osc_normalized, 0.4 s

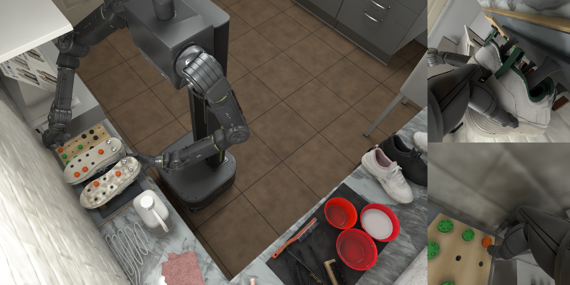R 576 -252 60, 0 0 -100, 96 -29 0, 16, tips 13 20 104, 13 59 105, 5 37 62, -8 34 55, -18 33 50. L 394 96 126, 100 0 7, 0 100 1, 68, tips 14 7 104, 18 -71 106, 4 -76 106, -10 -78 103, -22 -79 90. Base. Camera 463 710 1271, -32 -37 -87, -76 65 0

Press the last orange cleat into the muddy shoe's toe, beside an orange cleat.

[0.003, 0.002, -0.110, 0.000, 0.000, 0.000, 0.62, -0.009, -0.031, 0.010, -0.009, 0.028, 0.010, -0.001, 0.000, 0.009, -0.001, 0.000, 0.010, -0.003, -0.006, 0.003, 0.000, 0.000, 0.000, 0.000, 0.000, 0.000, -0.32, 0.000, 0.000, 0.000, 0.000, 0.000, 0.000, 0.000, 0.000, 0.000, 0.000, 0.000, 0.000, 0.000, 0.000, 0.000, 0.000, 0.000, 0.000]
